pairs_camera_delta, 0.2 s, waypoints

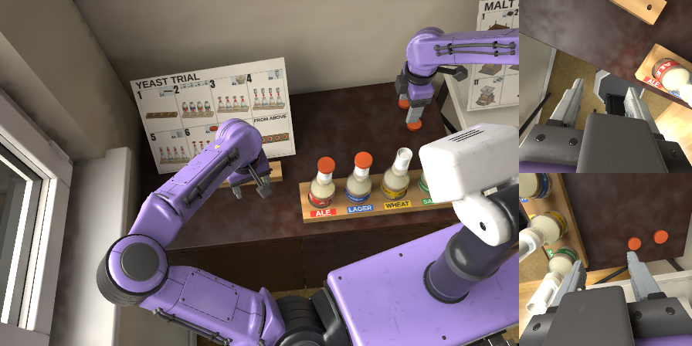R 375 -165 1137, 11 46 88, -7 -88 47, 60. L -18 32 1083, 11 46 88, 94 -34 6, 60. Base. Camera 1193, -11 -46 -88

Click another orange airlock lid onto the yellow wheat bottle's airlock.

R: position x=+0 y=+0 z=+0 | L: position x=+0 y=+0 z=+0 | base forward=+0 left=+0 turn_left=-1.9
